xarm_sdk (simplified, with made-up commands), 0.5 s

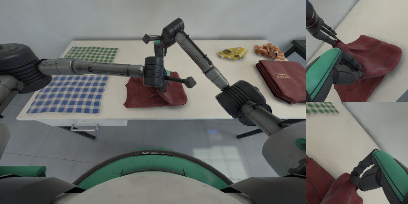R 631 -30 939, 2 0 -100, 95 30 2, 0, tips 14 36 124, 21 48 125, 8 49 126, -13 47 121, -28 49 109. L 408 -46 938, 1 0 -100, -96 29 -1, 0, tips 16 -45 124, 22 -57 125, 4 -53 125, -13 -50 121, -28 -52 110. Base. Head 0 54. Camera 108 0 1322, 51 0 -86, 0 -100 0
right.set_servo_cartesian([631.0, -30.4, 938.9, 178.8, 0.3, 107.3])
right.set_gripper_position(0)
right.move_thumb(14.2, 35.7, 124.2)
right.move_index(21.3, 48.1, 124.9)
right.move_middle(7.6, 49.1, 125.6)
right.move_ring(-12.6, 47.0, 121.2)
right.move_little(-28.0, 49.0, 109.5)
left.set_servo_cartesian([407.8, -46.4, 938.2, -179.3, 0.2, -106.9])
left.set_gripper_position(0)
left.move_thumb(16.1, -44.6, 124.1)
left.move_index(22.1, -57.0, 125.4)
left.move_middle(4.2, -52.9, 124.9)
left.move_ring(-12.6, -49.6, 121.2)
left.move_little(-27.9, -51.9, 109.6)
base.move(0.0, 0.0, 0.0)
head.move(0.0, 54.5)

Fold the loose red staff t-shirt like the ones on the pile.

right.set_servo_cartesian([627.2, 41.1, 895.7, 179.6, 0.3, 107.3])
right.move_thumb(19.3, 71.5, 106.5)
right.move_index(18.8, 28.9, 115.9)
right.move_middle(4.5, 39.0, 120.0)
right.move_ring(-12.6, 47.3, 121.6)
right.move_little(-27.9, 49.4, 109.4)
left.set_servo_cartesian([403.0, 25.0, 894.6, -180.4, 0.0, -106.7])
left.move_thumb(20.1, -78.1, 105.1)
left.move_index(19.8, -38.2, 117.2)
left.move_middle(4.7, -44.4, 120.8)
left.move_ring(-12.6, -49.7, 121.2)
left.move_little(-27.8, -51.9, 109.6)
